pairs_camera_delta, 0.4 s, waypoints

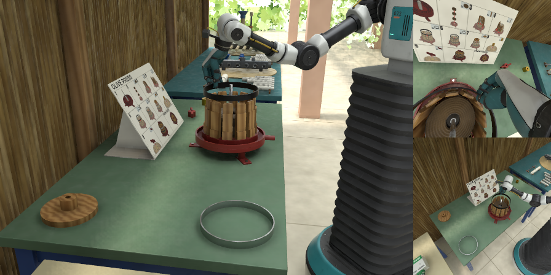R 30 -199 1443, 16 98 6, -67 7 74, 0, tips 16 42 124, 21 54 125, 5 52 126, -11 45 118, -27 50 110. Base. Camera 560, 0 -93 -36

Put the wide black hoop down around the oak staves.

position x=+0 y=+13 z=+4 rotation rx=-2.0 ry=-2.4 rz=+1.4 thumb thumb_x=+3 thumb_y=+40 thumb_z=-24 index index_x=-3 index_y=-22 index_z=-12 middle middle_x=+0 middle_y=-12 middle_z=-6 ring ring_x=+0 ring_y=-1 ring_z=-1 little little_x=+0 little_y=+0 little_z=+0 | base forward=+0 left=+0 turn_left=+0.0
